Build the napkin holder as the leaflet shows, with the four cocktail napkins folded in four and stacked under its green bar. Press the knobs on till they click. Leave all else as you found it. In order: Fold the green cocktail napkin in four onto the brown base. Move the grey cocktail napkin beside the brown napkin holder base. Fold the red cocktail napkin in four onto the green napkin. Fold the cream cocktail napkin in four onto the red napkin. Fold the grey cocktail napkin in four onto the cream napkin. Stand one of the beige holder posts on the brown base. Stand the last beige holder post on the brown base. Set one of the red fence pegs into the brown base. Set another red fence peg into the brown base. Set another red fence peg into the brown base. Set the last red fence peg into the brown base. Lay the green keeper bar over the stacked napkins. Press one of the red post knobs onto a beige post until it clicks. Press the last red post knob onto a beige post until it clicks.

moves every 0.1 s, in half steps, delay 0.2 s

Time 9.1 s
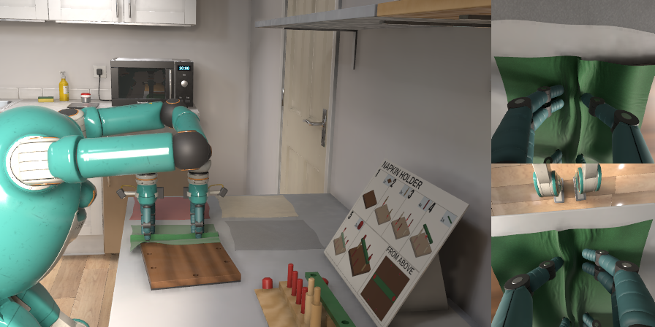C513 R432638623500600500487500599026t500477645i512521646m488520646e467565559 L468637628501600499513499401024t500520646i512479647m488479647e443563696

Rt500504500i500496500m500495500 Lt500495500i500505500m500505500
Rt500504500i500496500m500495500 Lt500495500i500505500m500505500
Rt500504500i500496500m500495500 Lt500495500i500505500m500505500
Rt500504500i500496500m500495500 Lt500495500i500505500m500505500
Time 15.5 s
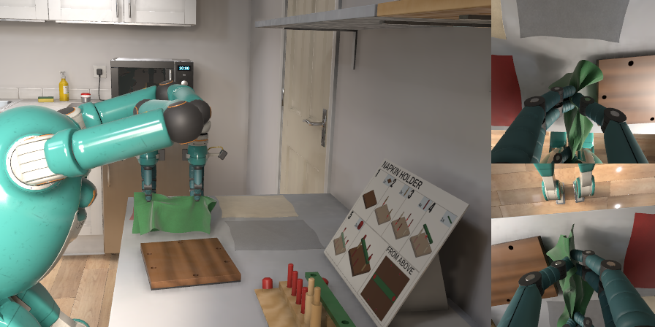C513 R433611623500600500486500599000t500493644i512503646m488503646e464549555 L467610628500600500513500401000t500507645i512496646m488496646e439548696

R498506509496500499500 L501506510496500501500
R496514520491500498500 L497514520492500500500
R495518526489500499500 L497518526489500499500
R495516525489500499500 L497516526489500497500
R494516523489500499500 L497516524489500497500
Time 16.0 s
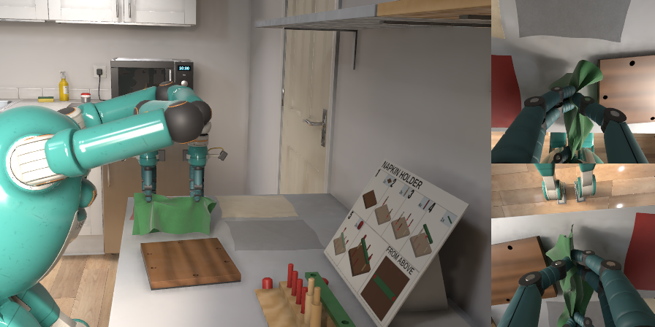C513 R433613626501600496486504599000t500493644i512503646m488503646e464550562 L466612630500600496513496401000t500507645i512496646m488496646e438551702

R494518523489502497500 L497516524491500498500
R495518525491502497500 L497518526491500498500
R497518524491500498500 L497518526489498499500
R497518524489500499500 L497518524489498499500
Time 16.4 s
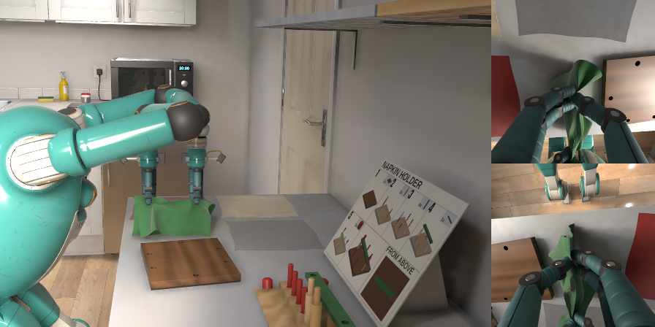C513 R432617631502599488487512598000t500493644i512503646m488503646e463551572 L465616635502599489513489401000t500506645i512496646m488496646e434554710

R495518525489500499500 L497516524489500497500
R495518525489500497500 L497516524489500497500
R495518525489500497500 L497518524489500499500
R495516525491500498500 L497518524489500499500
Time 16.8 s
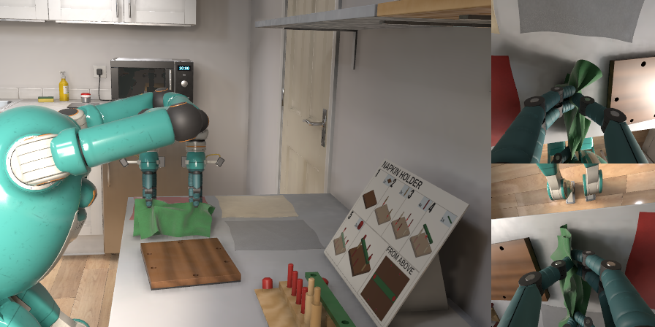C513 R431620635502598481487519597000t500494644i512503646m488503646e462552579 L465619640503598482513482403000t500506645i512496646m488496646e431557717

R497518524491500498500 L497518524489500499500
R496518522489500499500e483506541 L499516523491500498500
R496518522491500498500 L498516521491500498500
R496516522491500497500 L498516521491500498500
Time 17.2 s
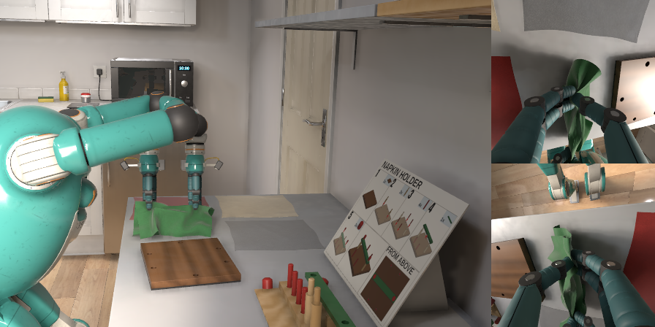C513 R430624640504597474487526596000t500494644i512503646m488503646e459555588 L464623645504596474513474404000t500506645i512496646m488496646e426560724

R496518520491500497500 L498518521491500498500
R496516522491500498500 L498518521489500499500
R496516520491500498500t500533476 L498516521489500499500
R496518520491500498500 L498516521491500498500
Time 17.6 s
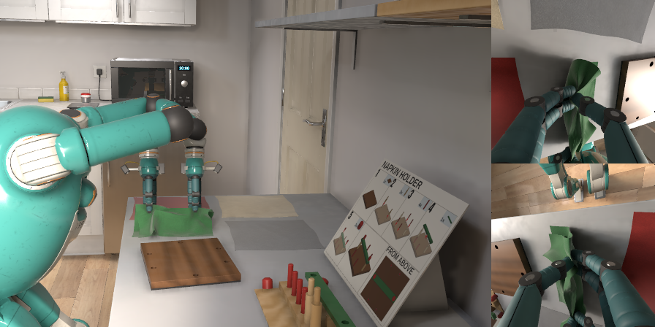C513 R430627645505594467488533594000t500494644i512503646m488503646e455556596 L463626649505595468512468406000t500506645i512496646m488496646e421563730

R496518520491500498500 L497516520491500498500
R496516520 L497516520
R496514520498500499500 L497514520496500499500
R497514518498500499500 L499514517
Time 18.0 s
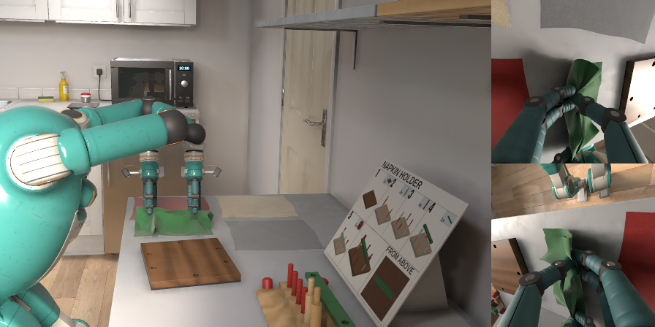C513 R429631649506592460488540591000t500494644i512503646m488503646e450560604 L463630654506592461512460409000t500506645i512495646m488496646e414566735

R497514518 L499512517
R497514518498500501500 L497514520498500501500e488496508
R496514516 L497512518498498499500e486498508
R497508509 L499508511e490504507
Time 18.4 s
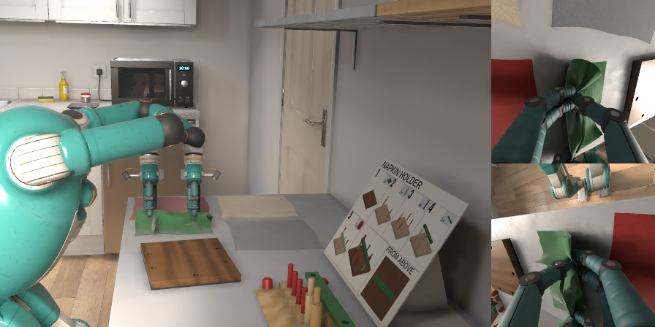C513 R429633653506591459488541590000t500494644i512503646m488503646e448562607 L462633657506591459512459410000t500506645i512495646m488496646e412567737

L501504504500500500500e497502503
L502500499
R500500500
hold
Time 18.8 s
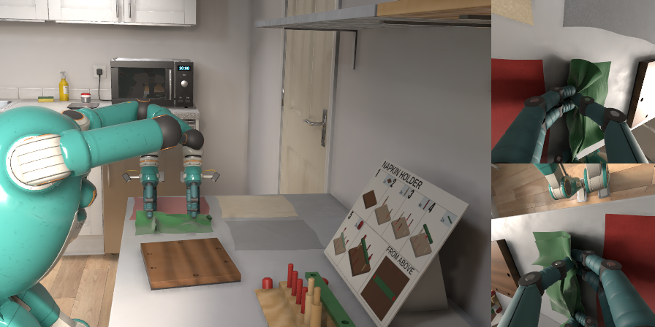C513 R428635655506591459488542590000t500494644i512503646m488503646e446564610 L462634660506591458512458410000t500506645i512495646m488495646e410567738

Ri500473483m500471482 Lt500465474i500528482m500526483
Rt500521486i500485490m500483489 Lt500477484i500517489m500516490
R498498501t500497498i500507498m500507498 L500498500t500502497i500494498m500493499
R499496502t500478501i500523500m500524500 L501496502t500522501i500478500m500478501
Rt500474503i500526502m500526501 L501496502t500526502i500475501m500475502
R501496502i500520502 Lt500521502
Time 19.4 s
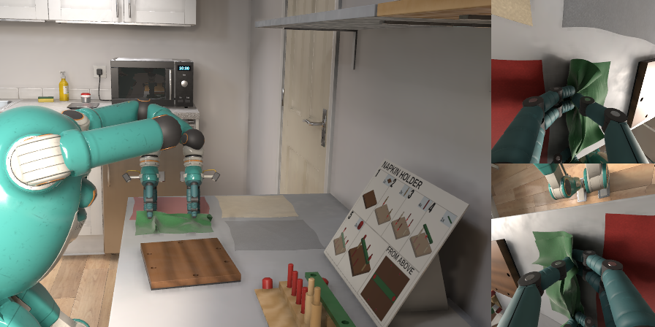C513 R428635655506591459488542590000t500493642i512507645m488506645e446564610 L462634660506591458512458410000t500507643i512493645m488492645e410567738

Rt500492501i500509500m500509500 L500498500t500508500i500492500m500492500
Rt500499500i500502500m500502500 L498496501i500498500
R500498500
R501496502 L500498500
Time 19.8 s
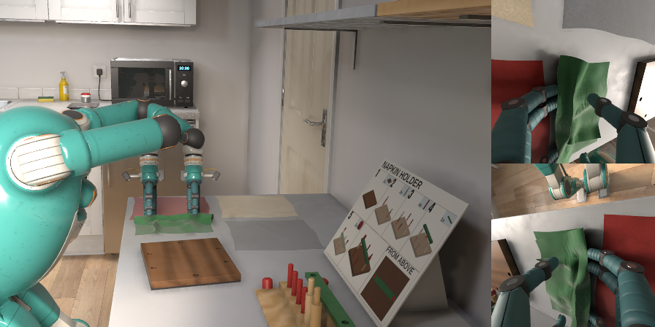C513 R428634656506591459488542590043t500469646i512529646m488529647e446564610 L462633660506591458512458410043t500531645i512471646m488471647e410567738

R501496502 L501498502
L501496502
R501496502 L499496502
R500488506 L498490507
